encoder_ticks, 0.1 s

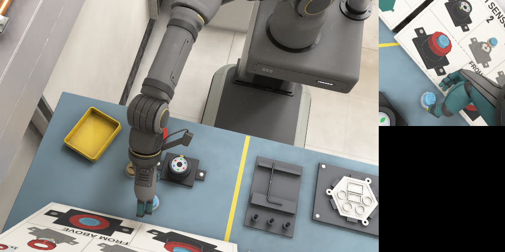R joints 62 63 61 67 -42 42 -18, 603 -243 50, 0 0 -100, 100 8 0, 43, tips 12 12 104, 17 68 105, 3 67 105. Torso joints 480. Base. Camera 815 -124 929, -41 -8 -91, -24 97 2
2757,2763,2739,2806,1568,2522,1848,43,12,12,104,17,68,105,3,67,105,480,0,0,2048

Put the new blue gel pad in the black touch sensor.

2754,2785,2720,2818,1559,2487,1848,37,12,16,104,17,64,105,3,63,105,480,0,0,2048
